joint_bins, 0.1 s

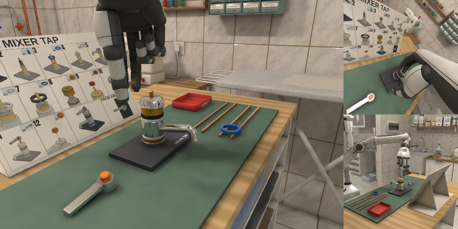R joints -52 39 46 -79 122 48, 572 441 181, -2 -2 -100, 72 -69 0, 64, tips 21 24 177, 33 109 178, 9 109 178, -14 57 94, -30 55 84. Torso joints 367. Camera 181 697 296, 68 -65 -35, -69 -72 -2

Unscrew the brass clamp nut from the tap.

133 130 124 119 142 129 119 128 128 128 128 128 128 128 128 128 128 128 128 128 128 128 128
